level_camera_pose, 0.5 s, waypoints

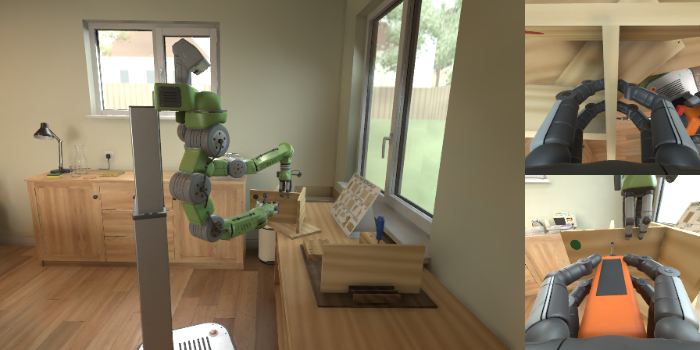R 42 473 1501, 22 7 97, 97 2 -22, 29, tips 19 -22 145, 18 23 144, -18 26 146, -18 -25 146. L 136 455 1637, 3 100 3, -26 3 -97, 7, tips 18 10 144, 18 -13 146, -18 -12 145, -18 11 144. Base. Camera 1362, 0 20 98, 100 -1 0
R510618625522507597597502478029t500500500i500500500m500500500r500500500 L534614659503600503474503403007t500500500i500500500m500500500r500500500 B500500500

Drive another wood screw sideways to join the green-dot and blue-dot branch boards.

R512618628522506597597502477014t500535482i500453471m500449468r500550468 L533621657500600499474500404000t500469479i500550461m500547463r500454465
